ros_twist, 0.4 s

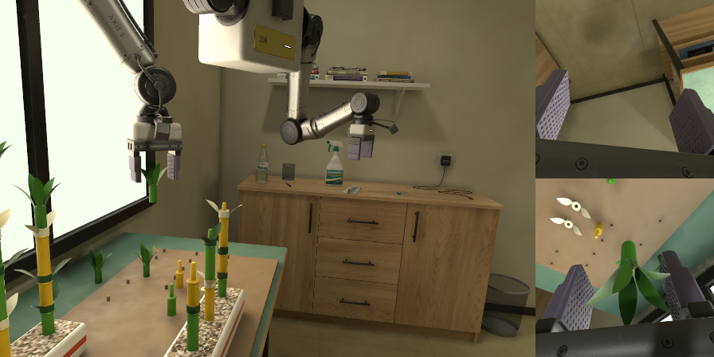R 140 -470 306, -1 0 -100, -31 -95 0, 64. L 273 264 309, 0 0 -100, 0 -100 0, 94. Base. Camera 758 -923 441, -58 79 -18, 80 60 4

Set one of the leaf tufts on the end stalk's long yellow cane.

right_twist: {linear: {x: 0.205, y: 0.093, z: 0.076}, angular: {x: -0.01, y: -0.01, z: -0.09}}
right_gripper: {position: 0.054}
left_twist: {linear: {x: 0.000, y: 0.000, z: 0.000}, angular: {x: 0.00, y: 0.00, z: 0.00}}
left_gripper: {position: 0.094}
cmd_vel: {linear: {x: 0.000, y: 0.000}, angular: {z: 0.000}}
